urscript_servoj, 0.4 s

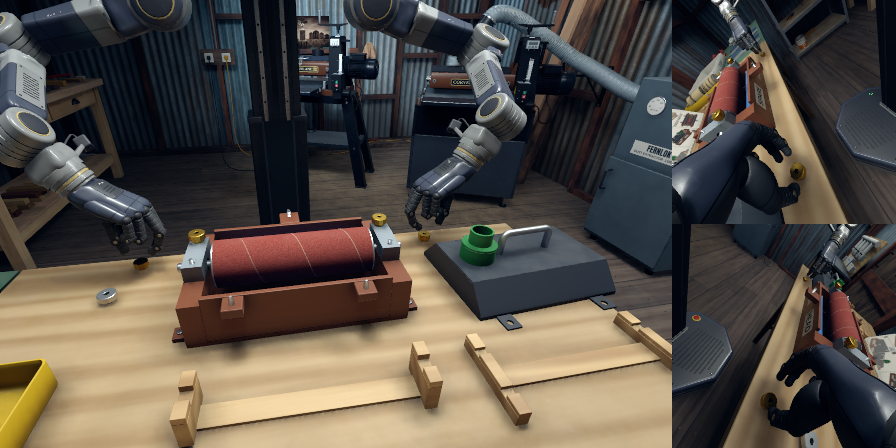R joints 88 73 -117 97 108 -57 -86, 330 -282 48, 0 -1 -100, 10 99 -1, 36, tips 15 21 125, 24 72 125, 6 72 125, -10 40 66, -21 39 59. L joints 88 70 -115 96 106 -60 -86, 335 284 48, 0 1 -100, -9 100 1, 36, tips 15 -21 124, 24 -73 125, 6 -72 125, -10 -40 66, -22 -39 59. Torso joints 677. Base. Camera 936 -27 397, -86 16 -48, 19 98 0
servoj([1.5303, 1.2773, -2.0474, 1.6992, 1.8915, -0.9947, -1.4926]) # right
rq_move(159) # right
set_thumb([0.015, 0.021, 0.125]) # right
set_index([0.024, 0.072, 0.125]) # right
set_middle([0.006, 0.072, 0.125]) # right
set_ring([-0.010, 0.040, 0.066]) # right
set_little([-0.021, 0.039, 0.059]) # right
servoj([1.5367, 1.2304, -2.0004, 1.6772, 1.8505, -1.0532, -1.4946]) # left
rq_move(159) # left
set_thumb([0.015, -0.021, 0.124]) # left
set_index([0.024, -0.073, 0.125]) # left
set_middle([0.006, -0.072, 0.125]) # left
set_ring([-0.010, -0.040, 0.066]) # left
set_little([-0.022, -0.039, 0.059]) # left
set_torso([0.677])
set_base([0.000, 0.000, 0.0000])

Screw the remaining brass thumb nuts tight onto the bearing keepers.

servoj([1.5374, 1.2241, -2.0670, 1.6341, 1.8798, -0.9943, -1.5564]) # right
rq_move(176) # right
set_thumb([0.015, 0.026, 0.125]) # right
set_index([0.024, 0.067, 0.125]) # right
set_middle([0.006, 0.067, 0.125]) # right
servoj([1.5339, 1.1784, -2.0260, 1.6264, 1.8305, -1.0379, -1.5242]) # left
rq_move(171) # left
set_thumb([0.015, -0.024, 0.124]) # left
set_index([0.023, -0.069, 0.125]) # left
set_middle([0.006, -0.068, 0.125]) # left
set_little([-0.021, -0.039, 0.059]) # left
set_base([0.000, 0.000, -0.0001])
